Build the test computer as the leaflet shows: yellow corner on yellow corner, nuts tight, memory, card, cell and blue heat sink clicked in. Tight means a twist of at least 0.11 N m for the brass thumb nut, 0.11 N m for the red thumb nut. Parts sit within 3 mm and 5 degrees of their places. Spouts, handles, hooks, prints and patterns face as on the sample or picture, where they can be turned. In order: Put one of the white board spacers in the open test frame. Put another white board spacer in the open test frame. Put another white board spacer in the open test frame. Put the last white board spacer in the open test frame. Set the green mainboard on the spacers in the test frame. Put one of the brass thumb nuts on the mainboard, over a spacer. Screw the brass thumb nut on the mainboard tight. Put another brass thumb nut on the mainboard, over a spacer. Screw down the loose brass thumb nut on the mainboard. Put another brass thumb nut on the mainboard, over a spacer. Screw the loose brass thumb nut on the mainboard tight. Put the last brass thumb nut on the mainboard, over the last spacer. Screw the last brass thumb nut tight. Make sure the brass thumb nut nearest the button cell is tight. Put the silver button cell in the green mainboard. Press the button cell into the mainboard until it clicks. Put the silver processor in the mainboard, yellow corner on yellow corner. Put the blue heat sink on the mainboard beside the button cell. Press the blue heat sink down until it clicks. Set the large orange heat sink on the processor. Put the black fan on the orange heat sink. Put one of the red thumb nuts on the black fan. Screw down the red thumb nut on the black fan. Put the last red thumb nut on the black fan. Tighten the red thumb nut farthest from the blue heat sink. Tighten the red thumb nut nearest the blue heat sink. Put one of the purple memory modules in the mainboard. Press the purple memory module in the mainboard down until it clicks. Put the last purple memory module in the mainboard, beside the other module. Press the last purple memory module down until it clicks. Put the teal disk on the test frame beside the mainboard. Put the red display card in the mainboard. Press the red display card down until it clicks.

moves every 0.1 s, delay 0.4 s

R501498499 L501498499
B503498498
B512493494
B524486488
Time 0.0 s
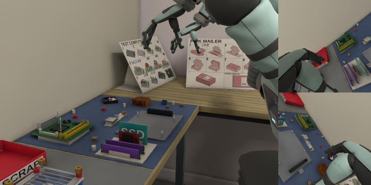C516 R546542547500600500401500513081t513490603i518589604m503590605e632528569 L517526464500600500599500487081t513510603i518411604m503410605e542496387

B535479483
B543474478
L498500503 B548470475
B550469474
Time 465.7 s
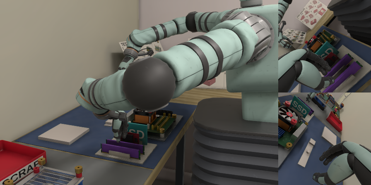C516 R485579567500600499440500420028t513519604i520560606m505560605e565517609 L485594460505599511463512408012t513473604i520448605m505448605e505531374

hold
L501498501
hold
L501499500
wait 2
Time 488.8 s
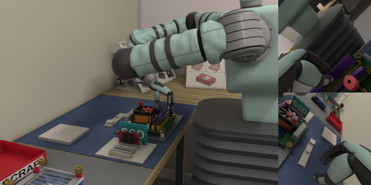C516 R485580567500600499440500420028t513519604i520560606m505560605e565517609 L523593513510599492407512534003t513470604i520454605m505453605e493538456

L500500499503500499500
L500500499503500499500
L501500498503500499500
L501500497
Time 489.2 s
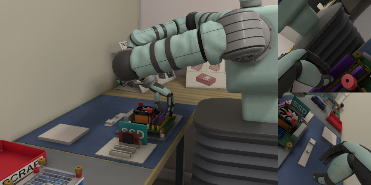C516 R485580567500600499440500420028t513519604i520560606m505560605e565517609 L524594513511599494407512534003t513470604i520454605m505453605e493539456

L500500498501500499500t500491497
hold
hold
hold
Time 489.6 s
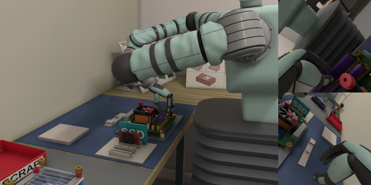C516 R485579567500600499440500420028t513519604i520560606m505560605e565517609 L523594513512599498407512535003t513469604i520454605m505453605e493541454

Lt502485494i499507497m500505498
L500501499499500500500t503476490i498512495m500509496
L500502499t504474488i497513494m499511495
L500503498
L500504498
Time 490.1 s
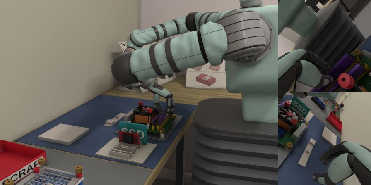C516 R485580567500600499440500420028t513519604i520560606m505560605e565517609 L523595513513599498407513535003t512469604i520454605m505453605e493541454

L500505498i497514494m500511494
hold
L501502499
hold
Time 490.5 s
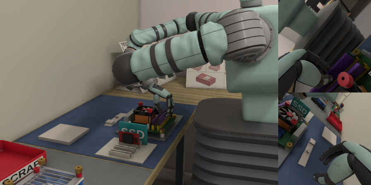C516 R486579567500600499440500420028t513519604i520560606m505560605e564517609 L523596513513599497407513534001t512468604i519454605m504454605e493541454

hold
Lt502481492i496510496m499508496
L500500498t501493498i499503499m499503499
L500499498t500501500i500499500m500499500
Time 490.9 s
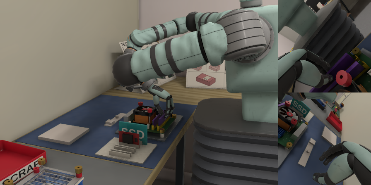C516 R486580567500600499440500420028t513519604i520560606m505560605e564517609 L523596513513599497407513534001t512468604i521455605m506454605e494542455

Lt500501500i501499500m500499500
L501499498t500502500i500498500m500498500
L501497499t500502500i500498500m500498500
L501495499t501503500i500497500m500497500
L501493499
L501492499t500501500i500497500
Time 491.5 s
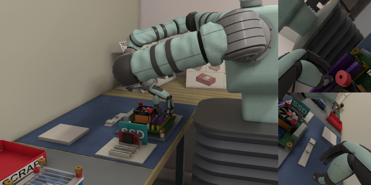C516 R485580567500600499440500420028t513519604i520560606m505560605e564517609 L523596513513599497407513535005t512470604i522453606m506452605e493542454

L501493499i499498500
L500495499
Li499500500
hold
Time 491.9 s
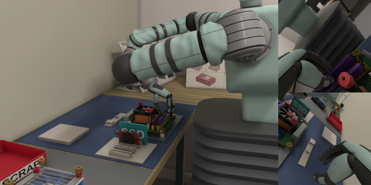C516 R485579567500600499440500420028t513519604i520560606m505560605e565517609 L523594513513599497407513535011t513473604i522450606m506449605e493540454

Lm499500500
Lt500497500i500504500m499503500
L503498498502501506500t500495500i500506500m500505500
L504497498503502512500i500506500m500505500
L503499499502502509500t500495500i499507499m500505500
L501502499t500496500m500505500
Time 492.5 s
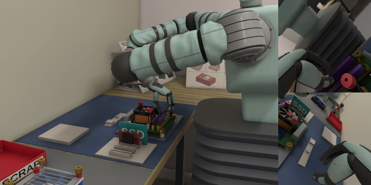C516 R485579567500600499440500420028t513519604i520560606m505560605e565517609 L523593513513599497407513535010t512472604i520449606m505449605e493540454

L500504499500500501500t500496500
L499504499t501496498i499503499m500502498
L499506498t501494497i499503499m499502498
L499508498
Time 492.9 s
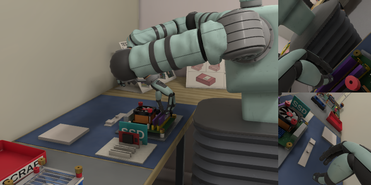C516 R486579567500600499440500420028t513519604i520560606m505560605e565517609 L524593513501600500407501537000t512467604i520456606m505455605e492538454

L499509498
L499511498
L499512498
L499514499
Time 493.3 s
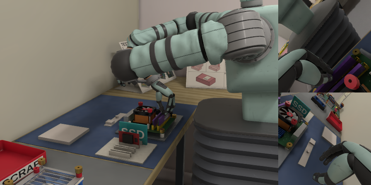C516 R486579567500600499440500420028t513519604i520560606m505560605e564517609 L524594513501600500407501537000t512466604i519458605m505456604e492539454

hold
hold
hold
R501499489t500502500i500498500m500498500 L500503499t501497499i500501499m500501500
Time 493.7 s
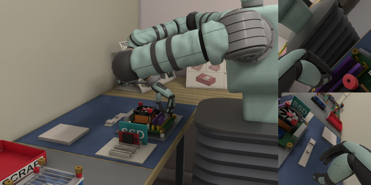C516 R486579567500600499440500420028t513519604i520560606m505560605e564517609 L523595513500600500407500537000t512465603i519458605m505456604e493540454

R503499476500499500500t501507499i499495499m500497499 L499496498t501504501i501494501m501495501
R504498463500497500500t500502500i500497500m500498500 L499489497t501511501i502487500m501488501
R505498451500496500500t500504499i500497499m500498499 L500482493500499500500t500514501i501485500m501486501
R507498443500496500500t501511497i500494498m500494498 L498478480500496500500i500488500
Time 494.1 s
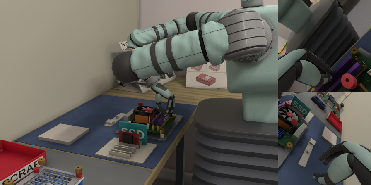C516 R486580565500600499440500420028t513519604i520560606m505560605e564517608 L523595513500600500407500537000t512465603i519458605m505456604e493540454

R508498439500495500500t500501500i500499500m500499500e473498485 L495477467500493499500e485484465
R508499438500494500500t500508498i499495499m500496499e469499481 L491481455500490499500
R507499439500493500500t499494502i500502501m500502502e468502478 L490486448500487500500
R506499440500493500500t500504500i500498500m500498500e467504475 L490488446499485500500
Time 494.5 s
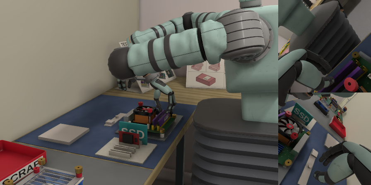C516 R488580546501600499444500417018t513525603i520555605m505556604e557517605 L522589509500600500406500534020t512477604i521444605m506444605e489535450

R507499440500494501500t500494502i501503501m500502501e467504471 L490487446499484499500
R508500440499494501500t500496501e468505467 L490488445499484499500
R508500441499494500500e469506464 L490488445499484499500
R507504446500495500500i500501500 L490488445499485499500
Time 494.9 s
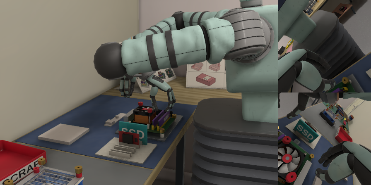C516 R491580518501600500453500412015t513527603i520553605m505555605e543517595 L518582488500600500401500516025t512479604i520442605m506442605e484530424

R506508453500497500500 L490489446499486500500
R505512469499498501500 L491494451499489500500
R503514485 L492500458499492499500
R502508496 L495506472499494499500
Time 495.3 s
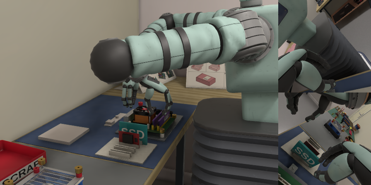C516 R493581493501600500460500408020t513523604i520555605m505556605e529519579 L513577464501600501400501492025t512479604i520442605m506442605e491524393

R502502500500500500500 L498510486499497500500
L500507495
hold
R501498501
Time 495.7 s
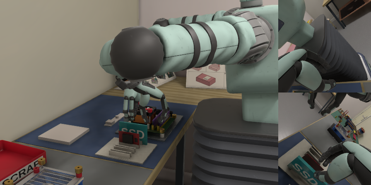C516 R494586483500600500462500407020t513523604i520555605m505556605e525524572 L509577445501600501403501478025t512479604i520442605m506442605e502518375

hold
hold
hold
L501498502
R501499501 L502498503
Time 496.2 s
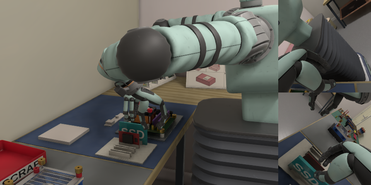C516 R494587483500600500462500407020t513523604i520555605m505556605e525524572 L509579444501600500403501477025t512479604i520442605m506442605e503519374

L502499502
hold
hold
R502506501
R502513501
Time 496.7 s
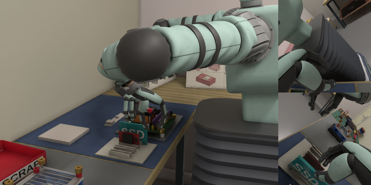C516 R494587483500600500462500407020t513523604i520555605m505556605e525524572 L509579445501600500403501477025t512479604i520442605m506442605e503519374

R502513501
R501511501
R502509500
R502506500
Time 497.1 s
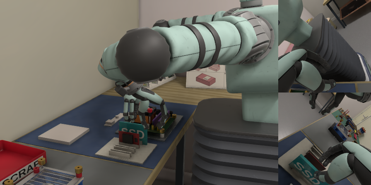C516 R495590483500600500462500407020t513523604i520555605m505556605e525526572 L509579445501600500403501477025t512479604i520442605m506442605e503519374

hold
hold
hold
R501499501t500505500i500496500m500496500
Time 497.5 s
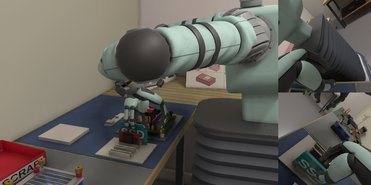C516 R495595483500600500462500407020t513523604i520555605m505556605e526529571 L509579445501600500403501477025t512479604i520442605m506442605e503519374

hold
Rt500505500i500495500m500495500
Rt500505500i500495500m500495500
Rt500504500i500495500m500496500
Rt500504500i500495500m500495500
Rt500505500i500495500m500495500
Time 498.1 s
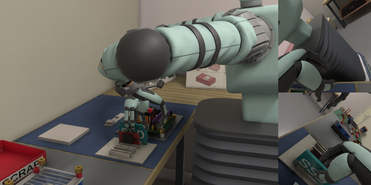C516 R495595483500600500462500407013t513527605i520552605m505553605e526529571 L509579445501600500403501477025t512479604i520442605m506442605e503519374

Rt499500500i500499500m500495500
Rt500504498i499498499m500499499
Rt501509497i499497498m500498498
Rm500499498
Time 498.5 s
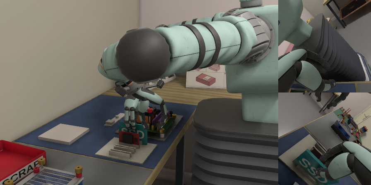C516 R495595483500600500462500407005t513530605i520547606m505548605e526529571 L509579445501600500403501477025t512479604i520442605m506442605e503519374

Ri499496499m499497499
hold
hold
R501490500m500496498
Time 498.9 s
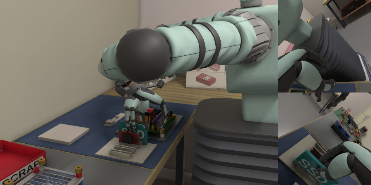C516 R495595483500600500462500407003t513531604i520547605m506547605e526529571 L509579445501600500403501477025t512479604i520442605m506442605e503519374

R502479501
R503468506
R505459513
R511459525499500499500
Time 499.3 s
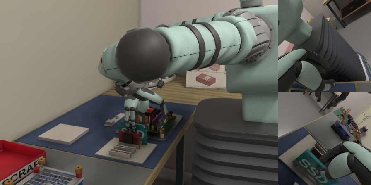C516 R495592483500600500462500407003t513531605i520547606m505547605e526528572 L509579445501600500403501477025t512479604i520442605m506442605e503519374

R517465538499500498500
R520474548
R521484553500499498500
R522491554
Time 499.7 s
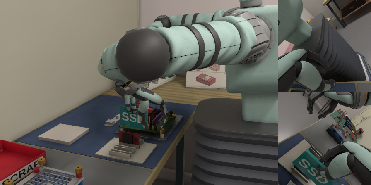C516 R497578489500600499462500408003t513531605i520547606m505547605e529517579 L509579444501600500403501477025t512479604i520442605m506442605e503519374

R523496554499500498500
R523501554499500497500
R522504554
R522510553500500498500
